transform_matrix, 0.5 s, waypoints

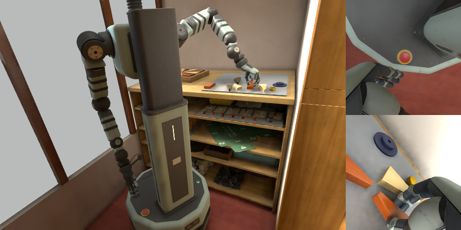R -180 -518 838, -2 0 -100, -89 -46 2, 17, tips 13 24 105, 20 52 105, 5 55 106, -8 34 52. L -79 201 419, -92 0 -39, -39 -1 92, 81, tips 13 10 103, 18 -89 104, 3 -90 105, -11 -90 102. Base. Camera -821 359 1144, 80 -45 -40, -53 -84 -10
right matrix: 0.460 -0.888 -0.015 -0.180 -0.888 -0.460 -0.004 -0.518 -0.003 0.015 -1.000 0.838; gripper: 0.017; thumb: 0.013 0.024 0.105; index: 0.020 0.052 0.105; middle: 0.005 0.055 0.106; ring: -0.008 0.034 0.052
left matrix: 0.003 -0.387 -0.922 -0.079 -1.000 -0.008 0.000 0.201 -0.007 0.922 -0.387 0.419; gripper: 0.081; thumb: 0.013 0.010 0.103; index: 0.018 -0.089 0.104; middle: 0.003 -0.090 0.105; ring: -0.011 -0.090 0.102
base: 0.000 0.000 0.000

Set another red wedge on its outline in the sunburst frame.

right matrix: 0.437 -0.899 -0.017 -0.131 -0.900 -0.437 -0.004 -0.532 -0.004 0.017 -1.000 0.929; gripper: 0.002; thumb: 0.014 0.037 0.101; index: 0.019 0.045 0.103; middle: 0.005 0.048 0.103; ring: -0.008 0.034 0.049
left matrix: 0.003 -0.386 -0.923 -0.079 -1.000 -0.008 0.000 0.201 -0.007 0.923 -0.386 0.419
